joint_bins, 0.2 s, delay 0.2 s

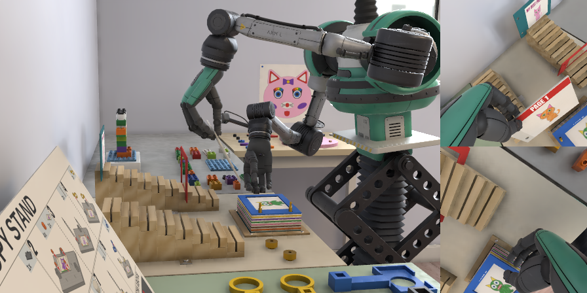R joints 15 16 -41 122 32 -87 147, 362 78 71, 15 91 -38, 4 -39 -92, 13, tips 15 33 125, 21 61 125, 4 60 126, -12 61 122, -27 62 109. L joints 89 64 -72 98 88 -86 27, 498 278 235, -41 -6 -91, -91 15 40, 0, tips 15 -40 124, 21 -53 126, 5 -53 124, -12 -51 122, -27 -50 109. Torso joints 246. Base. Camera 664 1334 391, -17 -97 -17, -99 17 1

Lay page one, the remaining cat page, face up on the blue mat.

124 135 132 135 128 151 113 40 128 128 128 128 128 128 128 128 128 128 128 128 128 128 128 128 122 128 131 135 117 138 1 128 128 128 128 128 128 128 128 128 128 128 128 128 128 128 128 128 128 128
